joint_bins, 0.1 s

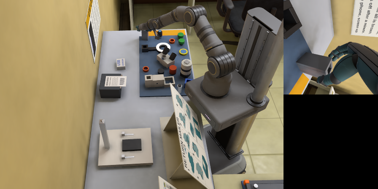R joints 91 56 10 77 -10 -5 -57, 129 -640 85, -39 -54 -75, 81 -59 0, 55, tips 13 6 105, 18 73 106, 3 73 105. Torso joints 574. Base. Camera 792 702 1225, -27 -59 -76, -89 45 -3

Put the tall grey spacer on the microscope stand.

129 131 129 125 127 128 128 174 128 128 128 128 128 128 128 128 128 128 128 128 128
